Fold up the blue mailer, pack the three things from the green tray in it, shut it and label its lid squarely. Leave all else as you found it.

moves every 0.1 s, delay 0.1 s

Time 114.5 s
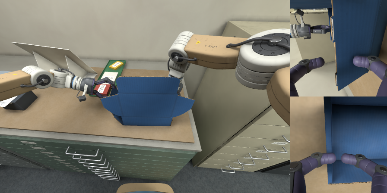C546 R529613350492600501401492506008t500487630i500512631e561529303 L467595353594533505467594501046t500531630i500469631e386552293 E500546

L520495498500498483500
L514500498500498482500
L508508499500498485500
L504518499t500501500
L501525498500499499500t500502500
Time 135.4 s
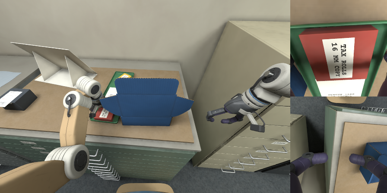C546 R570599312479597513402479502034t500474630i500525631e626522271 L446631349503598518401500516126t500588637i500413638e439597276 E500546

L498492500501500500500e494501500
L498482502502500500500
L495474509506500499500
L492469518511500498500
L492469528514500498500
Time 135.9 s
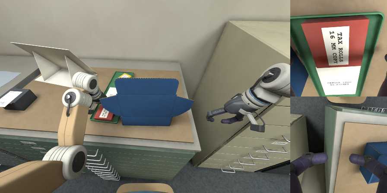C546 R570599312479597513402479502034t500474630i500525631e626522271 L445622354504596527401500516126t500589637i500412638e438596278 E500546

L495473535516500498500
L500480535517500498500
L505486530517500498500
L505491520512500498500
L502496508506500498500
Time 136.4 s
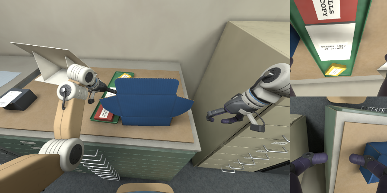C546 R570599311479597513402479502034t500474630i500525631e626522271 L446612370508586551401499516126t500589637i500412638e435594282 E500546

hold
L500499498501500500500
hold
hold
hold
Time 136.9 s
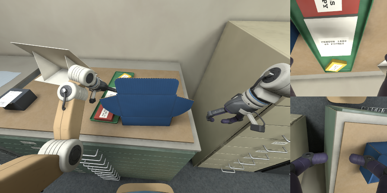C546 R570599312479597513402479502034t500474630i500525631e626522271 L446612371508585552401500516126t500589637i500412638e434594281 E500546

hold
L498499500
L498499501
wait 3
Lt500499501i500501501
Lt500495503i500505503
Lt500490506i500510506
Lt500488508i500513508
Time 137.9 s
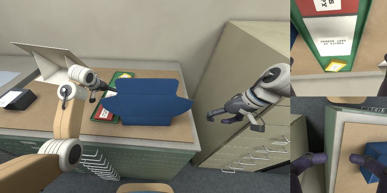C546 R570599312479597513402479502034t500474630i500525631e626522271 L446612372508585552401500516126t500587638i500413639e434594282 E500546

Lt500490506
Lt500495503
hold
hold
hold
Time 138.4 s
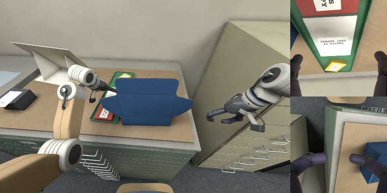C546 R570599312479597513402479502034t500474630i500525631e626522271 L446612372508585552401500516126t500575646i500425646e434594282 E500546

L500497500501500500500
L501491505504500501500
L504481513509501502500
L508469521514503503500
L514460526518505504500e486486515
L521451529521508504500e481482518
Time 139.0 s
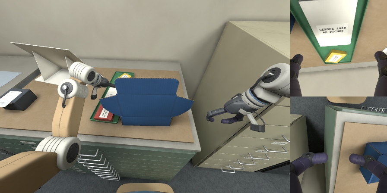C546 R570599312479597513402479502034t500474630i500525631e626522271 L449603379507576564402493518126t500575646i500426646e430591286 E500546

L529448526523511503500e478479519
L537448520523515503500e474476519
L542458511520519502500e471472518
L544471501515523501500e469468517
L539489491507524501500e467464515
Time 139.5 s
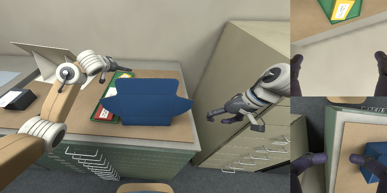C546 R570599311479597513402479502034t500474630i500525631e626522271 L466580390519551584408479533126t500575646i500426647e420581293 E500546

L527505483499520501500e469461513
L513516480492514500500e471457511
L496524479485508500500e473454509
L476530480480501501500e476454506
L456534480477494502500e477454502
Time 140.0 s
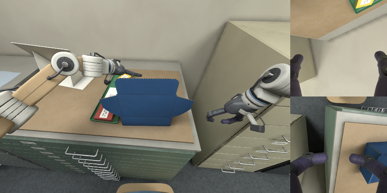C546 R570600311479597513402479502034t500474630i500525631e626522271 L478584382541553574421480558126t500575646i500426647e405561300 E500546

L439534479475487503500e478455498
L426531477474481503500e478459494
L418526474475476503500e480463492
Re499501502 L415520471476472502500e483466490
L417515469478469502500e485471489
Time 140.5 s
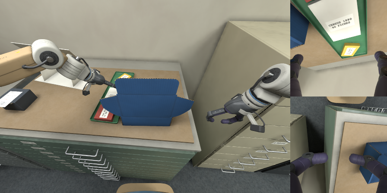C546 R570600311479597513402479502034t500474630i500525631e627522271 L442603370519584551407499536126t500575646i500426647e389536296 E500546

L423509467481469502500e488473489
L432505467484471501500e489478489
L443502469487474501500e491484490
L457500473490478501500e495487493
L470499479492484501500e498491496
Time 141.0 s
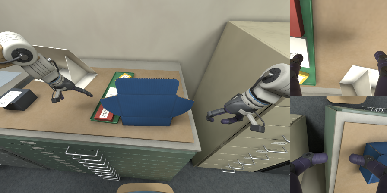C546 R570599311479597513402479502034t500474630i500525631e627522271 L406607355497596529401501485126t500575646i500426647e382526289 E500546

L482499486495490501500e500496499
L492499494498495500500e502497501
L498499497e503498502
Le503501503
hold
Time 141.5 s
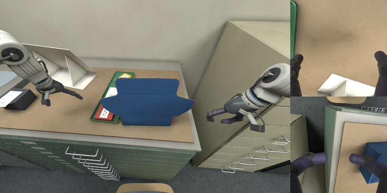C546 R570599312479597513402479502034t500474630i500525631e627522271 L399607350494597523404500472126t500575646i500426647e381524288 E500546

hold
B499501495
B498503482
B496504466
B494506452
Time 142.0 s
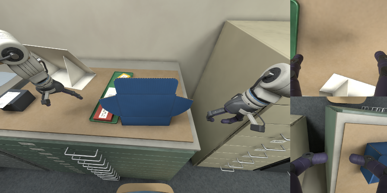C546 R570599311479597513402479502034t500474630i500525631e627522271 L399607350494597522404500473126t500575646i500426647e381524288 E500546

B493508440
B492509431
B491509429
B491509429
B492508436
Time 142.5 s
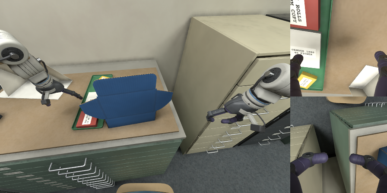C546 R570599311479597513402479502034t500474630i500525631e627522267 L399607350494597522404500473126t500575646i500426647e382524291 E500546

B493507445
B495505457
B497503474
hold
hold
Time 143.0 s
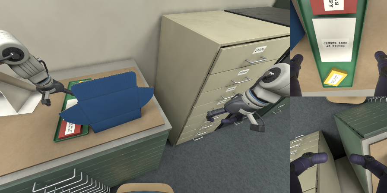C546 R570599312479597513402479502034t500474630i500525631e627522271 L399607351493597522404500473126t500575646i500426647e381524289 E500546

hold
hold
L501496502t500495500i500505500 B500500500
L502494506501500500500
L502495505t500495500i500505500
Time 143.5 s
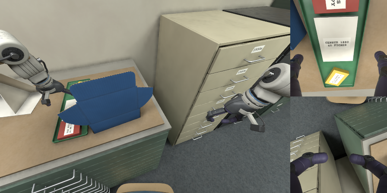C546 R570599312479597513402479502034t500474630i500525631e627522271 L399607351494597522404500473126t500574646i500427647e381524289 E500546

Lt500496500i500504500
Lt500496500i500505500
hold
Lt500499501i500503501
Lt500493502i500512502
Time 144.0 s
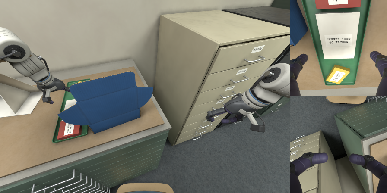C546 R570599311479597513402479502034t500474630i500525631e627522271 L400606353494597523404500473113t500566646i500436647e382524289 E500546

Lt500499501i500504501
L501499499t500494501i500510501
Lt500503498i500493498
L501498498
hold
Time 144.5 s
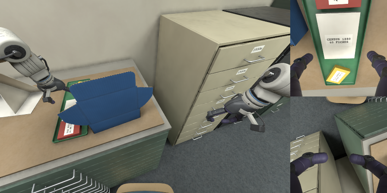C546 R570599311479597513402479502034t500474630i500525631e627522271 L400606353494597523404500473104t500562647i500441648e382524289 E500546

hold
L499514503
L498529507
L497536509
L498533508
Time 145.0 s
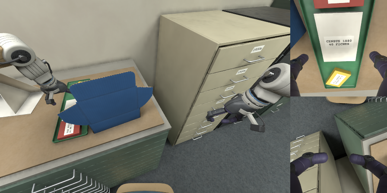C546 R570599312479597513402479502034t500474630i500525631e627522271 L399614355493597523404500473112t500565646i500436646e384530292 E500546

L498526504
L499517500
L500512499
L500511499
L501510500
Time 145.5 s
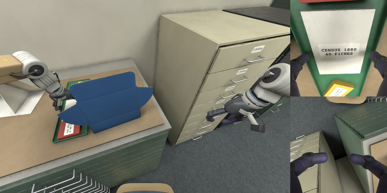C546 R570599311479597513402479502034t500474630i500525631e627522271 L399626357494597523404500473112t500565646i500436646e386536294 E500546

L501508499t500493500i500505500
L501504499
Lt500499500i500505500
Lt500498501i500506501
Lt500489502i500520502
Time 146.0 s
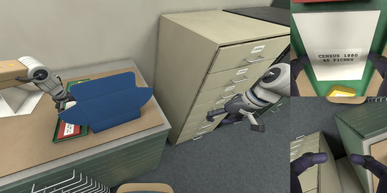C546 R570599311479597513402479502034t500474630i500525631e627522271 L399629357494597523404500473105t500561646i500439646e387537295 E500546

L500499498t500477502i500532501
L500497498t500475501i500537499
L500489498t500474500i500537498
L500480499
L500472498i500537498
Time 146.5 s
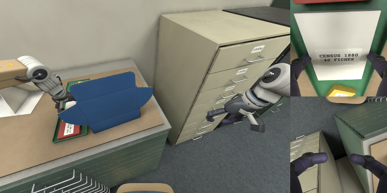C546 R570599311479597513402479502034t500474630i500525631e627522271 L399627357494597523404500473100t500559647i500442647e386535294 E500546

L501467497e500481498
L501466496e501479498
L503467496500502500500
L514470494498512499500
L525475491497523499500
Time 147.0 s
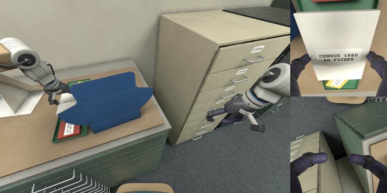C546 R570599311479597513402479502034t500474630i500525631e627522271 L400611356494597524403500475100t500559647i500442647e384526292 E500546

L531476491497529498500t500477500i500536498
L533478491497529498500
L536487492498528499500
L540496494499529500500i500535498
L542501496499529500500
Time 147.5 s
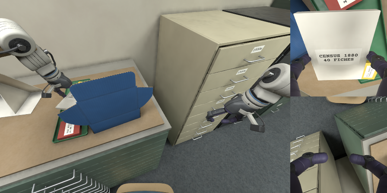C546 R570599312479597513402479502034t500474630i500525631e627522271 L418602352507598519403502526100t500559647i500442647e388521293 E500546

L542501496500529500500
L541501496501527499500e521496511
L541501496501527499500t500478500i500534499
L541501496501528499500
L541501496502528499500
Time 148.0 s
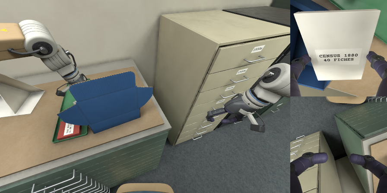C546 R570599311479597513402479502034t500474630i500525631e627522271 L440603350515598513429502570100t500559646i500442647e399519298 E500546

L541501496503528498500
L538501495503526498500i500533499
L523500497502516498500
L509499498501507499500
hold
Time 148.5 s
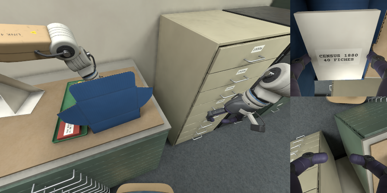C546 R570599311479597513402479502034t500474630i500525631e626522271 L457604348522597509463500593100t500559646i500442647e407519301 E500546

hold
hold
hold
hold
L498498499
hold
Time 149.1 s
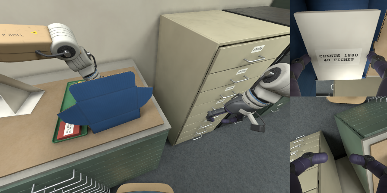C546 R570599311479597513402479502034t500474630i500525631e626522271 L457604348522597509463500593100t500559646i500442647e407519301 E500546

hold
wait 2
L500501498500499500500
L501513499
L502526499
L502532500
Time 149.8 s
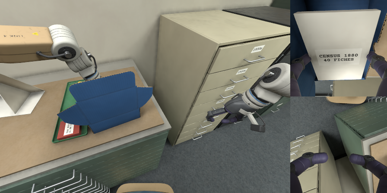C546 R570599311479597513402479502034t500474630i500525631e626522271 L457608348522597509462500593100t500559646i500442647e407523303 E500546

L502533500
L502532500
L501532499
L500526499
L500519498t500483501i500525501
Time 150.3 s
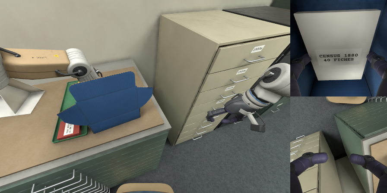C546 R570599311479597513402479502034t500474630i500525631e626522271 L459626349522597509462500593100t500559646i500442647e410534305 E500546

L499509499t500494501i500508501
Lt500501500i500499500
Lt500503500i500497500
L499500498t500505500i500496500
Lt500505500i500496500
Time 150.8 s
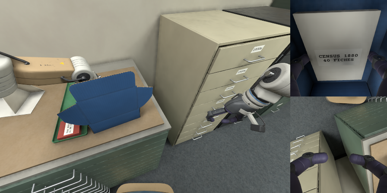C546 R570599311479597513402479502034t500474630i500525631e626522271 L459630349522597509462500593107t500562646i500438647e411536305 E500546

Lt500503500
hold
Lt500499500
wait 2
L499493499
L498487498
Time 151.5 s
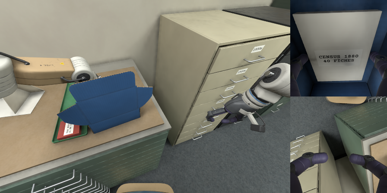C546 R570599311479597513402479502034t500474630i500525631e626522271 L459629349522597509462500593113t500565646i500435647e410535305 E500546

L498484498
L498482498e500487499
L498475498
L496467497
L496463497
